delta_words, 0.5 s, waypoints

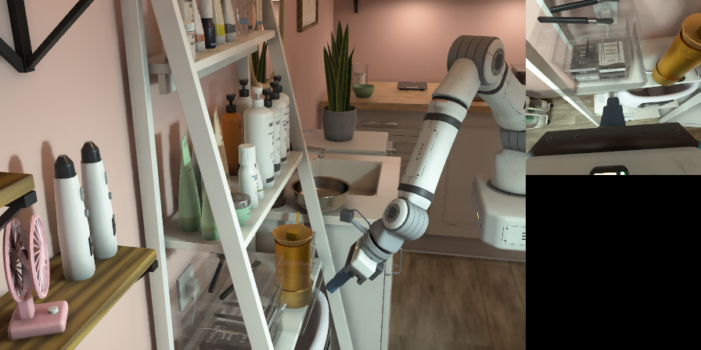R 135 633 1059, -61 77 18, 28 0 96, 0. Camera 813, -1 33 94, 100 2 0

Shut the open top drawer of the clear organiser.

R left 30 up 1 away 10 tipaway 0
